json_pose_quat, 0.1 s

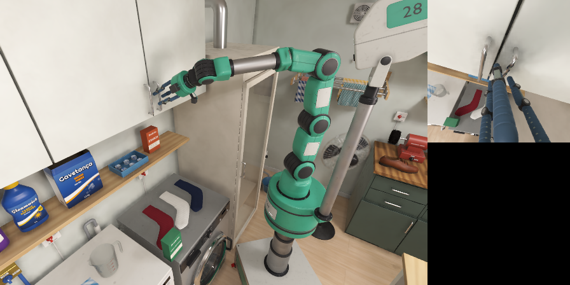R 754 -183 1725, 66 -56 -50, 1 -66 75, 43. Camera 719 856 2085, -19 -83 -52, -98 22 0
{"arm": {"position": [0.754, -0.183, 1.725], "rotation": [0.382, 0.854, 0.149, 0.320], "gripper": 0.043}}

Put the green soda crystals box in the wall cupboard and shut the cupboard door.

{"arm": {"position": [0.760, -0.189, 1.722], "rotation": [0.383, 0.853, 0.149, 0.322]}}
